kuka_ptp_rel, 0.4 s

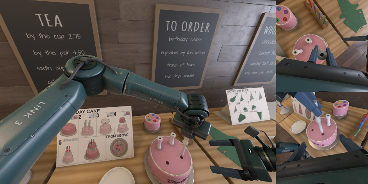R joints 5 47 9 120 -87 81 -41, 406 -232 201, 31 75 -58, 92 -38 -1, 110. L joints 116 -4 -108 91 -89 59 67, 452 -142 246, 40 -22 -89, -49 -87 -1, 25. Torso joints 392. Base. Camera 120 17 575, 90 17 -40, 19 -98 0

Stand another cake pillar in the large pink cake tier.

L: PTP_REL {A1 -0.46, A2 -0.36, A3 -0.44, A4 0.07, A5 -0.65, A6 -0.39, A7 0.64}
L: GRIP(0.1)
